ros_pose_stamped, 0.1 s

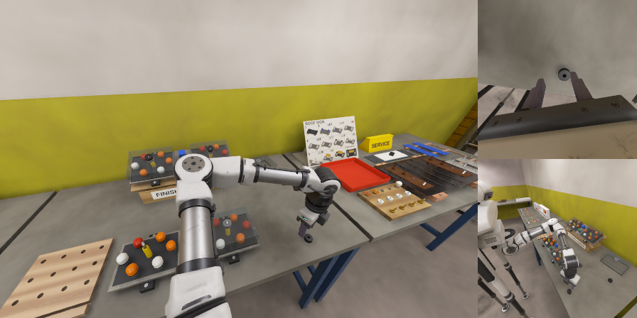R 522 -362 64, 1 1 -100, 38 -92 0, 49. Base. Camera 256 -26 583, 81 -25 -53, -29 -96 0
pose: {position: {x: 0.5224, y: -0.3616, z: 0.0638}, orientation: {x: -0.981, y: -0.194, z: -0.004, w: 0.002}}
gripper: {position: 0.0493}
base: {forward: 0.0000, left: 0.0000, turn_left: 0.000}

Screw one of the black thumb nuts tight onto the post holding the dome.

pose: {position: {x: 0.5174, y: -0.3783, z: 0.0543}, orientation: {x: -0.981, y: -0.194, z: -0.005, w: -0.001}}
base: {forward: 0.0000, left: 0.0003, turn_left: 0.000}
